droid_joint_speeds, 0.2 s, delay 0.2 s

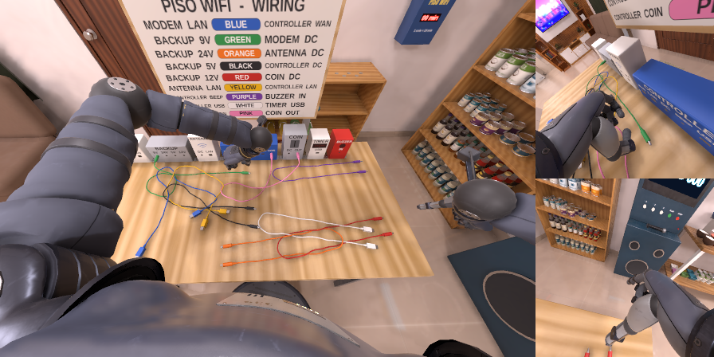R joints 95 78 -113 128 -138 92 -34, 451 -421 162, 34 3 -94, 10 -100 0, 72, tips 15 -12 123, 15 106 124, 6 43 74, -10 40 66, -21 39 60. L joints 92 28 -121 94 -112 92 -16, 545 231 80, 16 0 -99, 0 -100 0, 12, tips 18 -28 107, 17 -66 108, 6 -43 74, -10 -40 66, -21 -39 59. Torso joints 722. Base. Head 13 54. Camera 121 16 623, 57 13 -81, 22 -97 0

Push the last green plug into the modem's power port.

[0.00, 0.00, 0.00, 0.00, 0.00, 0.00, 0.00, 0.25, 0.000, 0.000, 0.000, 0.000, 0.000, 0.000, 0.000, 0.000, 0.000, 0.000, 0.000, 0.000, 0.000, 0.000, 0.000, 0.07, 0.21, -0.17, 0.30, -0.47, -0.36, -0.35, 0.88, 0.000, 0.000, 0.000, 0.000, 0.000, 0.000, 0.000, 0.000, 0.000, 0.000, 0.000, 0.000, 0.000, 0.000, 0.000, 0.000, 0.000, 0.000, 0.00, 0.00, 0.00]
